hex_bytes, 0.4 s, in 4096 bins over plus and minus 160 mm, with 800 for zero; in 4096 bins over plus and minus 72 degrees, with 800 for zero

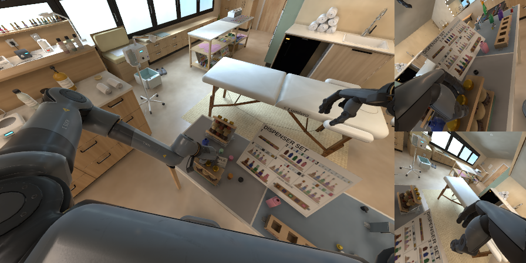R 464 332 323, 0 100 1, 8 -1 100, 40, tips 16 19 124, 26 75 124, 6 75 125, -13 40 67. L 56 624 275, 1 100 0, -97 1 -23, 26, tips 17 -25 124, 25 -67 125, 6 -68 125, -13 -40 63. Base. Camera 1649, 0 79 61, 100 0 0

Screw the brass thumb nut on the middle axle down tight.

80080080080080080094B8008008008008008008008008008008008007F87EE8028017FC65A88A7FE8787FF81079580080079580180080082C800800800
